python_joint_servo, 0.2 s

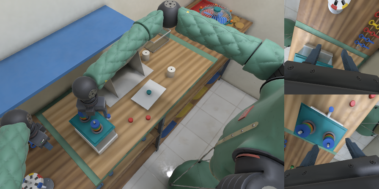R joints 94 8 -97 96 -87 83 -38, 681 224 268, 0 0 -100, -81 -59 0, 75. L joints 105 62 -113 101 94 -79 -47, 778 448 252, 0 0 -100, 99 11 0, 57. Torso joints 774. Base. Camera 278 432 1021, 33 -46 -82, -82 -57 0
right.servo_j([1.641, 0.134, -1.686, 1.670, -1.523, 1.451, -0.671])
right.gripper.move(0.075)
left.servo_j([1.829, 1.081, -1.974, 1.754, 1.646, -1.371, -0.818])
left.gripper.move(0.057)
torso.move(0.774)
base.move(0.000, 0.000, 0.000)

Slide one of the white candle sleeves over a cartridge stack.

right.servo_j([1.654, 0.228, -1.679, 1.761, -1.519, 1.462, -0.709])
